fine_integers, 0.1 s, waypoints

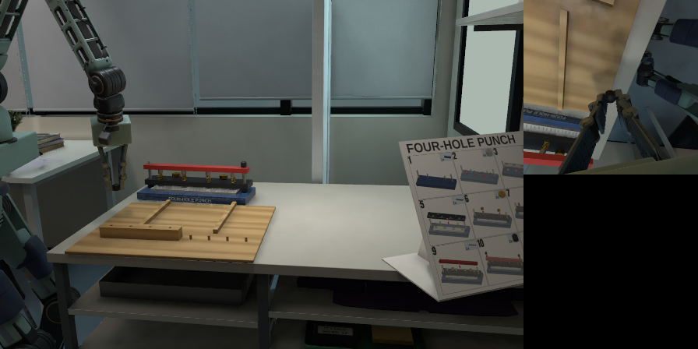R 370 -41 106, -8 24 -97, -96 -29 0, 17. Base. Camera 684 -1317 439, 6 97 -25, 100 -7 -2
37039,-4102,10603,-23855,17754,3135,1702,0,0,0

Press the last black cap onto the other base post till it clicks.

39058,3475,12861,-23784,17829,3201,0,-10,-4,-5
